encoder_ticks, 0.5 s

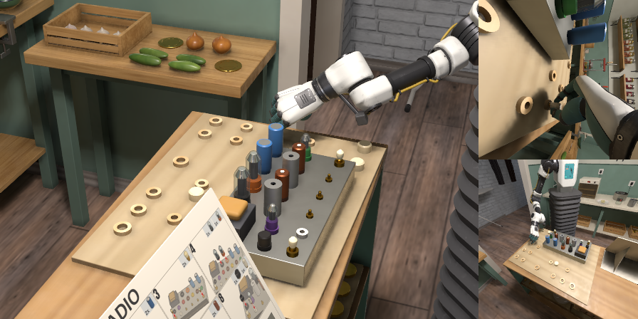R joints -17 27 98 -15 -37 -2, 387 -458 41, 18 -63 -76, 97 26 2, 4, tips 16 34 124, 16 59 126, 7 45 63, -10 43 56, -22 42 51. Torso joints 458. Base. Camera 1064 848 882, -34 -77 -53, -91 41 0
1850,2351,3163,1878,1624,2026,4,16,34,124,16,59,126,7,45,63,-10,43,56,-22,42,51,458,0,0,2048

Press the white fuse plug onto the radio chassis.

1853,2346,3153,1873,1632,2026,0,18,44,121,17,48,123,7,45,63,-10,43,55,-22,42,51,458,0,0,2048
